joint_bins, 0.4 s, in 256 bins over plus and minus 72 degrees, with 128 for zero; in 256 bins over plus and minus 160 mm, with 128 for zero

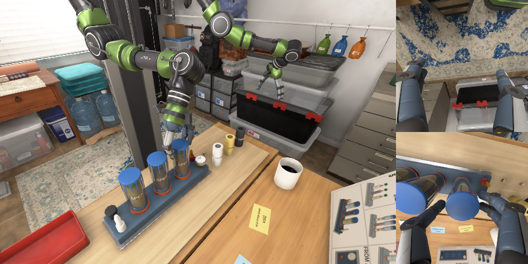R joints -23 27 63 -40 -87 -94, 621 -62 1012, 0 1 -100, -47 88 0, 60, tips 0 -39 145, 12 38 146, -12 38 146. L joints 41 33 46 -26 -110 -43, 442 594 970, 0 0 -100, -100 0 0, 126, tips 0 75 145, 12 -74 147, -12 -74 147. Torso joints 838. Base. Camera 1014 -248 1383, -68 44 -59, 55 84 -1

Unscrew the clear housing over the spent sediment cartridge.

131 143 103 140 102 180 103 128 132 128 128 124 128 128 124 128 128 128 128 128 128 128 255 128 128 128 128 128 128 128 128 128 128 128 128 128
